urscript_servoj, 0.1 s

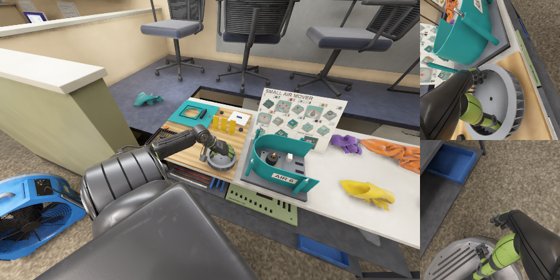R joints -31 14 0 63 84 -17 1, 140 -259 501, 16 70 -69, 55 -65 -53, 96, tips 15 -12 123, 21 106 124, 4 106 125, -13 107 122, -28 104 102. L joints -9 50 1 105 58 -59 -37, 400 383 800, 6 21 -98, -75 66 9, 95, tips 9 -4 125, 21 -116 116, 4 -112 119, -11 -117 114, -29 -118 91. Torso joints 454. Base. Head 50 47. Camera 71 63 1424, 44 53 -73, 77 -64 0
servoj([-0.5422, 0.2415, 0.0078, 1.1037, 1.4724, -0.2993, 0.0137]) # right
rq_move(0) # right
set_thumb([0.015, -0.012, 0.123]) # right
set_index([0.021, 0.106, 0.124]) # right
set_middle([0.004, 0.106, 0.125]) # right
set_ring([-0.013, 0.107, 0.122]) # right
set_little([-0.028, 0.104, 0.102]) # right
servoj([-0.1528, 0.8708, 0.0132, 1.8353, 1.0052, -1.0344, -0.6412]) # left
rq_move(2) # left
set_thumb([0.009, -0.004, 0.125]) # left
set_index([0.021, -0.116, 0.116]) # left
set_middle([0.004, -0.112, 0.119]) # left
set_ring([-0.011, -0.117, 0.114]) # left
set_little([-0.029, -0.118, 0.091]) # left
set_torso([0.454])
set_base([0.000, 0.000, 0.0000])
set_head([0.8774, 0.8129])

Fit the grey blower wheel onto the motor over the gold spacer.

servoj([-0.1530, 0.8715, 0.0142, 1.8373, 1.0049, -1.0350, -0.6399]) # left
rq_move(0) # left
set_thumb([0.014, 0.031, 0.111]) # left
set_index([0.021, -0.123, 0.112]) # left
set_middle([0.004, -0.124, 0.114]) # left
set_ring([-0.013, -0.124, 0.110]) # left
set_base([0.000, 0.000, 0.0002])
